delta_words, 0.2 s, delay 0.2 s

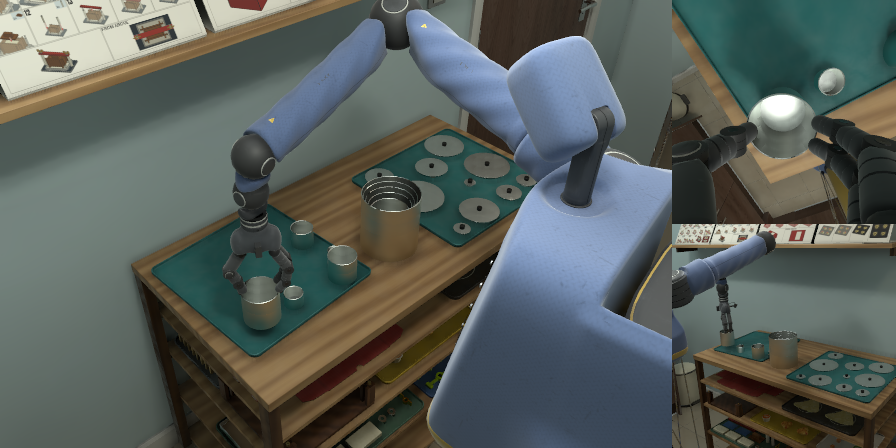R -184 1092 1139, 0 100 -1, 98 1 22, 63, tips 0 -44 176, 15 42 178, -15 42 178. Base. Camera 2081, 0 63 78, 100 1 0

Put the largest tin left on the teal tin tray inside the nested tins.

R right 59 up 53 away 59 ccw 9 close 15t500533490i500475494m500475494 B500500500
